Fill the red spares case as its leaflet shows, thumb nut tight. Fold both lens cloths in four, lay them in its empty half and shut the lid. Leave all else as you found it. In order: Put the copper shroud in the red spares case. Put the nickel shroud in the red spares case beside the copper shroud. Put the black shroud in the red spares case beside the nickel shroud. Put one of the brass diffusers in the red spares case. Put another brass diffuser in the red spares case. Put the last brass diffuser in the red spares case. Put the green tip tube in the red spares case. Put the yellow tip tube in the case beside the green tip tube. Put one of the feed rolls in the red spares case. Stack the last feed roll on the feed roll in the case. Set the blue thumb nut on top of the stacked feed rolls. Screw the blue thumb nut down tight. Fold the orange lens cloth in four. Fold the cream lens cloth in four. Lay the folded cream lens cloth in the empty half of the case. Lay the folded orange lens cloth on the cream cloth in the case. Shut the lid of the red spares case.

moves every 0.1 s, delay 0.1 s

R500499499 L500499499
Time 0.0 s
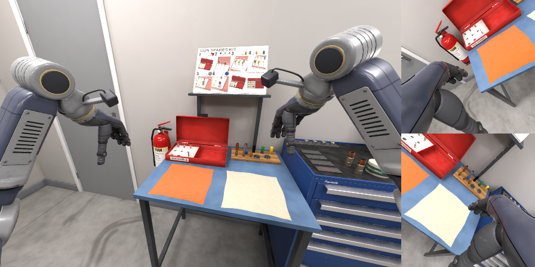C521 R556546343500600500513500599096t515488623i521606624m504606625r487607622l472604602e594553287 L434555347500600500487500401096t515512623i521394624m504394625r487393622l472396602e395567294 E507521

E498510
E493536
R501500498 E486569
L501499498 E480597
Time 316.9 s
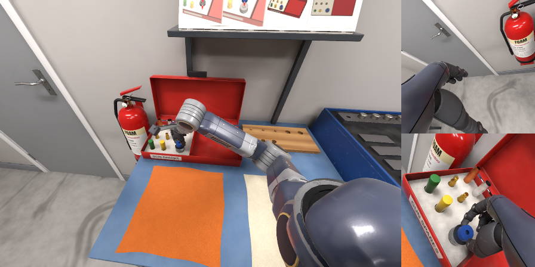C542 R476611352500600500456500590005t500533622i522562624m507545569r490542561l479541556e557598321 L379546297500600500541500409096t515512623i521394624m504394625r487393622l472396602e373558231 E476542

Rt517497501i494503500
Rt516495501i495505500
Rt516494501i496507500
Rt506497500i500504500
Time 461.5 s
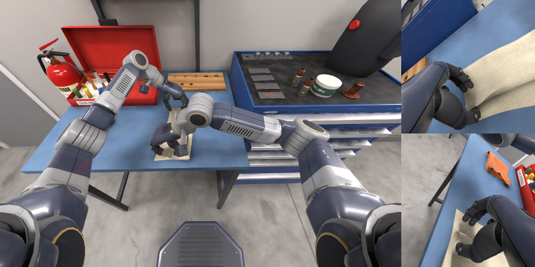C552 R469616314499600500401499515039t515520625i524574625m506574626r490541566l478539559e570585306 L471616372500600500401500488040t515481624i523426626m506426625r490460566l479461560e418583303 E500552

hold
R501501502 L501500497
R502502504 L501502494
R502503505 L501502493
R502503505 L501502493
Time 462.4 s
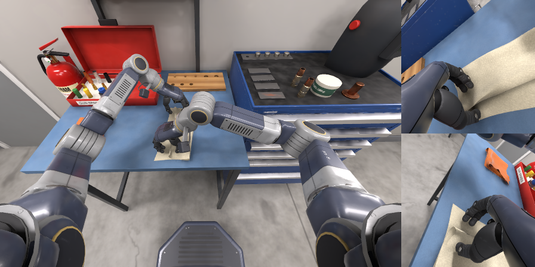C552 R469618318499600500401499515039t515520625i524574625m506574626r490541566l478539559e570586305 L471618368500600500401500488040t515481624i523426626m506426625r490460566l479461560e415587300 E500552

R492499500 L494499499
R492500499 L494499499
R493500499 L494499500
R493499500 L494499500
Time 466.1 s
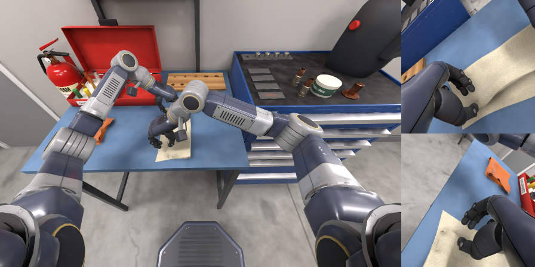C552 R467613320500600500400500502023t515528624i524567625m506567625r490540566l479539559e565582308 L465614364500600500400500490023t515471624i523434625m506433625r490460566l478460560e411586298 E500552

R526501500500494499500 L515501493500501500500
R518503500500496500500 L511504495
R510506499 L507506498
R506507499 L505507499
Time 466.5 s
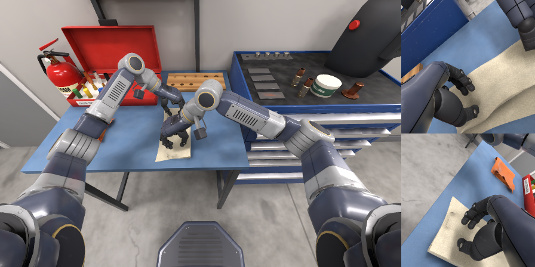C552 R476615321500600500400500495024t515527624i524567625m506567626r490540566l479539560e573586305 L470616363500600500400500491025t515473624i523433625m506433625r490460566l478461560e412588298 E500552

R505507500e505501498 L504507499
R505507500 L505507499
R506507499 L505506500
L503504499
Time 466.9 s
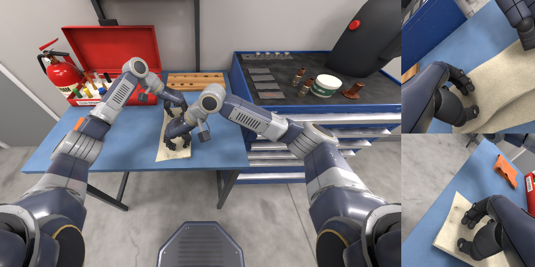C552 R479618321500600500400500495024t515527624i524567625m506567626r490540566l479539560e576587303 L473619363500600500400500491025t515473624i523433625m506433625r490460566l478461560e414590298 E500552

hold
hold
R500500500
hold
R501500499500500501500
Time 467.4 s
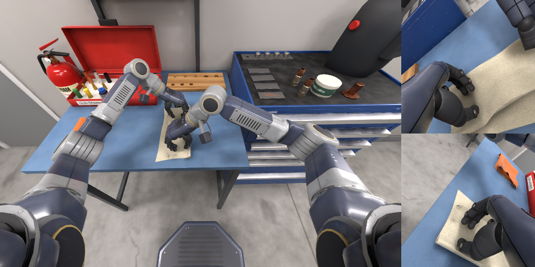C552 R479619321500600500400500495024t515527624i524567625m506567626r490540566l479539560e576587303 L473619363500600500400500491025t515473624i523433625m506433625r490460566l478461560e414590298 E500552

R501501499500500502500 L500500499
R501501499500500502500 L500501499
R500501499
R500501499
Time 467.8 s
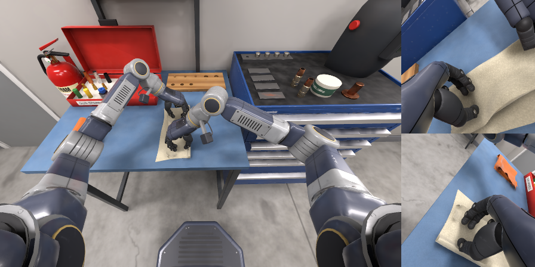C552 R479619321498600500400498495024t515527624i524567625m506567625r490540566l479539560e577588302 L473619363500600500400500491025t515473624i523433625m506433625r490460566l478461560e414590298 E500552

R500502499 Lt500501501
Rt500500501
Rt500500501m500501500
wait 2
Rt500496500i499502500m500503500 Lt500504500i500498500m500498500
R499502499 L499501499
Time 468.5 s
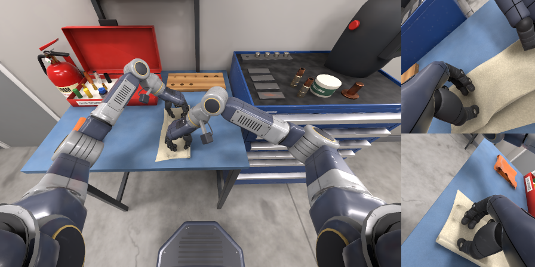C552 R479619321498600500400498495025t515527625i524567625m506568625r490540566l479539560e577589302 L473619363500600500400500491025t515473625i523433625m506433625r490460566l478461560e414590298 E500552

R498501499t500494500i500504500m500503500 L498501499t500505500i500497500m500497500
R498501499t500493500i500505500m500503500 L497501499t500507500i500497500m500496500
R498501499t500492500i500506500m500504500 L496501499t501508500i500497500
R497501499t500491500i500507500m500504500 L496501499t501510500i500496500m500496500
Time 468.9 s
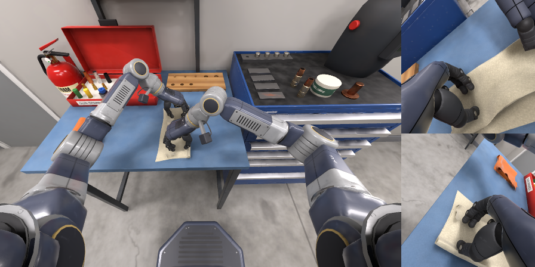C552 R478619321498600500400498495035t515522624i523572625m506571625r490540566l479539560e576588303 L472619363500600500400500491033t515477624i523429625m506428625r490460566l478461560e413590298 E500552

R497501499t500491500i500507500m500504500 L497500499t500509500i500496500m500497500
R498501499t500491500i501507500m500504500 L497501499t500510500i500495500m500495500
R498501499t500490500i501507500m500506500 L497501499t500508500i500495500m500496500
R498501499t501491500m500506500 L497501499t500508500i500494500m500495500
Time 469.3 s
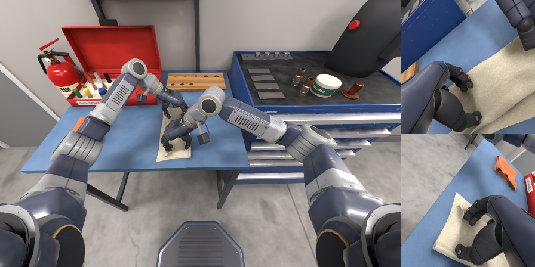C552 R477619321498600500400498495049t515514624i524581625m506577625r490540566l479539560e575588303 L470619363500600500400500491047t515486624i523424625m506424625r490460566l478461560e413590298 E500552

R498501499t501490500i500504500m500508500 L497501499t500508500i500494500m500494500
R498502499i499500500m500507500 L497501499t500507500i500493500m500493500
R498502499t501492500i500501500m500508500 L497501499t500507500i500493500m500492500
R498501499 L497501499i500493500m500493500
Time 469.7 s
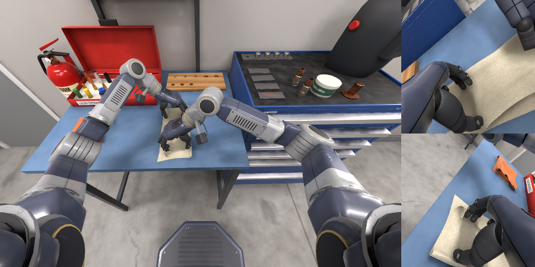C552 R476619321498600500400498495060t515508624i524583625m506584625r490540566l479539560e574588304 L469619363500600500400500491060t515493624i523418625m507418625r490460566l478461560e412590297 E500552

R498502499t501492500i500504500m500507500 L498501499t500506500i500493500m499492500
R497502499i500504500 L498501499i500498500m499493500
R497501498t500496500i500504500 L497501499i500501500
Ri500503500m500502501 Lt500501500i500501500m500498500
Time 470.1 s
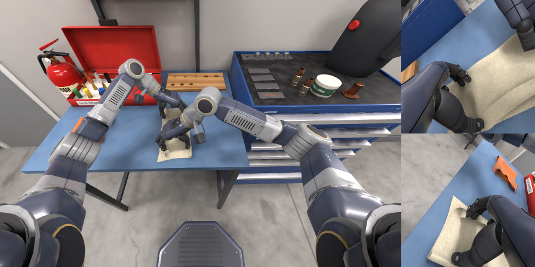C552 R474619321498600500400498495071t515502624i524586625m506591625r490540566l479539560e572588304 L468619363500600500400500491071t515497624i523412625m506410625r490460566l478461560e412590297 E500552

Rt500505500i500498500m500499500 Lt500491500i500503500m500505500r500500499l501500499
Rt500514500i500493500m500494500r500500498l500500498 Lt500483500i500506500m500509500r500500497l501500497
Rt501522500i500489500m500490500r500500497 Lt501478499i500508500m500511499
Rt501521499i500490500m500489500r500500497l501500497 Lt501484499i500507500m500509499r500500497l501500497
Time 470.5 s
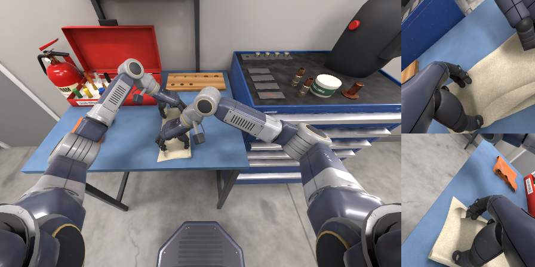C552 R474619321498600500400498495061t515508624i523583625m506588625r490540565l479539559e572588304 L468619363500600500400500491057t515488624i523416625m506416625r490460564l479460558e412590297 E500552

Rt501513499i500492499m500492499r500500497 Li500506500m500506500r500500497l501500498
Ri500494499m500493499r500500497l501501498 Lt500497500i500505500m500505501l500500498
Rt500501500i500495500m500495500r500500497l501500498 Lt499500500r500500497l500500498
Rt500499500r500500497l500500498 Li500503500m501503500r500499498
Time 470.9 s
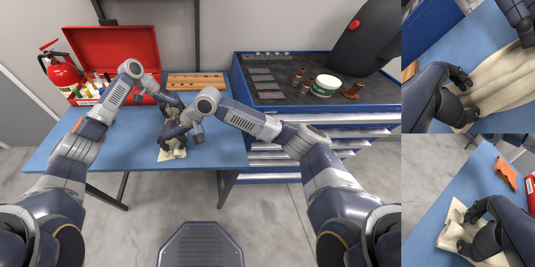C552 R474619321498600500400498495035t516524623i523572625m506576624r490540561l479540556e572588304 L468619363500600500400500491038t516477624i524423625m506424625r490460561l479460555e412590297 E500552

Rr500501498l500501498 Ll500499499
Ri500498500m500499500l500501499 Lt500501501r499499501l500499501
Rt499498501r500501501l500500501 Lr499500502l500500502
Rr500500502l500499502 Lr500500503
Rr500500503l500499503 Lt499501500i500501500m500501500l500501502
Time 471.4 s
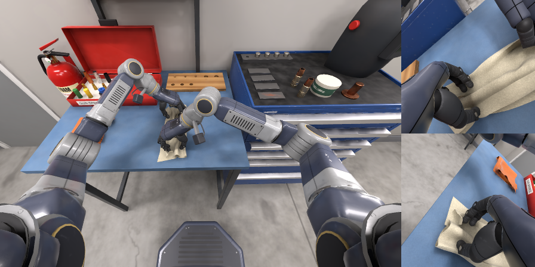C552 R474619321498600500400498495033t515524624i523570625m506574625r490541560l479540554e572588304 L468619363500600500400500491036t516477624i524425625m507426625r490459561l479460555e412590297 E500552

Rr500500503 L500501499r500500502
R501500499l500500502 L500500499i500501500r500500502l501500502
Rr500500502 L500499500
R501499499 L500498500
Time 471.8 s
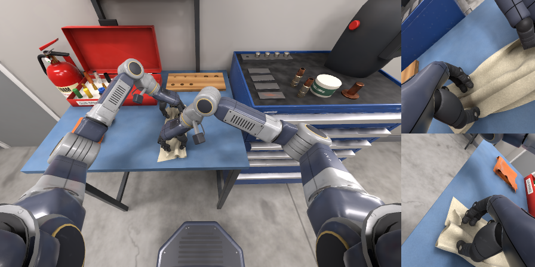C552 R474619321498600500400498495033t515523624i523569625m506574625r490541563l478540557e572588304 L468619363500600500400500491035t515477624i524426625m507427625r490459563l479460557e412590297 E500552

Rl501500501 Lr500500501
R500498499m500499501 L501497498
R500498499
R500498499r500500501 L500497499t500506501i500497500m500496501r500500502l500500501
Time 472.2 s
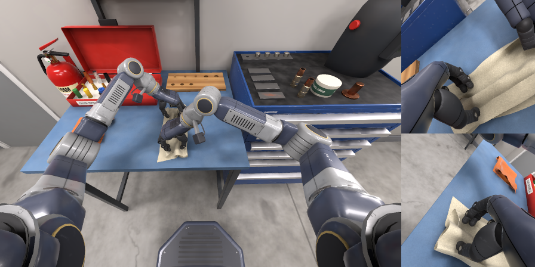C552 R474619321498600500400498495034t515522624i523569625m506573625r491541564l479540558e572588304 L468618362500600500400500491036t515478624i523426625m507427625r490459564l479460558e412590297 E500552

R501498499i500499500 Lt500515501i500488500m500487501
R501498499 L501498499t500514500i500488500m500487500l500501501
Rt500496500i500506500m500503500r500500501l500500501 L501498499
R500499499t500487500i500515500m500511500
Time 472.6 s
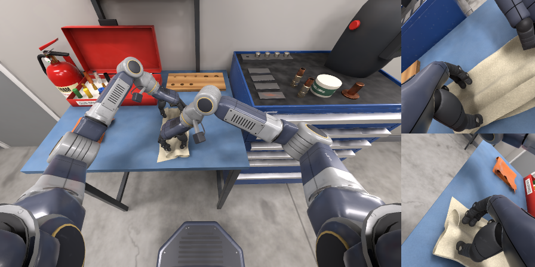C552 R474618321498600500400498495035t515521624i523570625m506573626r491541565l479540559e573588304 L468618363500600500400500491062t515492625i524414626m507414625r490459566l479461559e412590297 E500552

R500499499t500485500i500517500m500513500
Lt500501500
hold
hold
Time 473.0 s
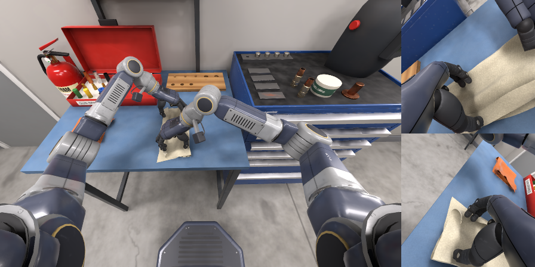C552 R474618321498600500400498495063t515508624i523586625m506586626r491541566l479539559e572587304 L468618363500600500400500491064t515493624i524414625m507413625r490459566l479461559e412590297 E500552

hold
R498499499 L498499498
R495499498 L495499498
R493499498 L493499498
R493500498 L493499498
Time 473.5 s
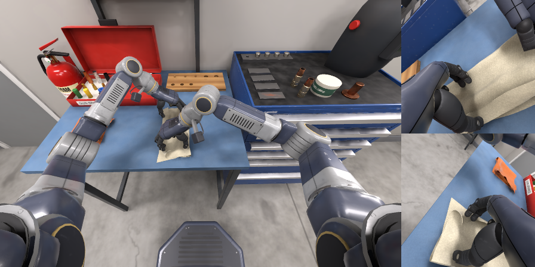C552 R473618321498600500400498495065t515507624i523587625m506586626r491541566l479539559e571587305 L466617362500600500400500491065t515493624i524414625m507413625r490459566l479461559e411590297 E500552

R493500498 L494499498
R494499498 L494499498
R494499499 L494499498
R494499499 L494499498
